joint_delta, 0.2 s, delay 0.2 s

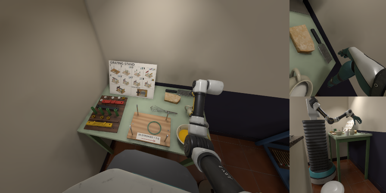R joints 36 -1 82 -1 -70 -28, 648 -241 1025, 23 -28 -93, 92 38 12, 96, tips 15 -12 123, 21 106 124, 4 106 125, -13 107 122, -28 104 102. Torso joints 449. Base. Head 14 49. Camera 69 13 1549, 64 17 -75, 25 -97 0

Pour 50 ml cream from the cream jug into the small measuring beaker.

R503506491507505500500t500500500i500500500 B461581438
